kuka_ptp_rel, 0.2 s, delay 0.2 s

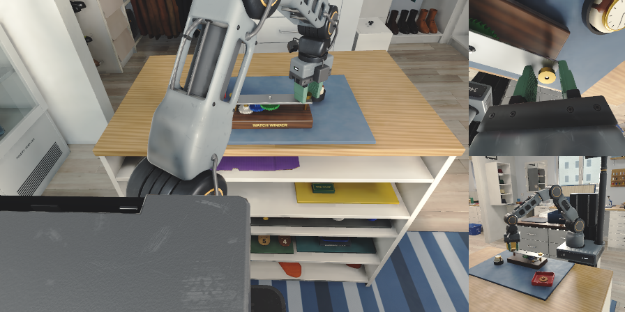R joints 31 30 92 0 58 115, 479 -255 87, 0 0 -100, 55 -83 0, 37. Torso joints 456. Base. Camera -208 -115 503, 73 7 -68, 5 -100 -5

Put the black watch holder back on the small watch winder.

PTP_REL {A1 -0.18, A2 2.28, A3 -6.46, A4 -0.01, A5 4.17, A6 -9.44}
GRIP(57.6)
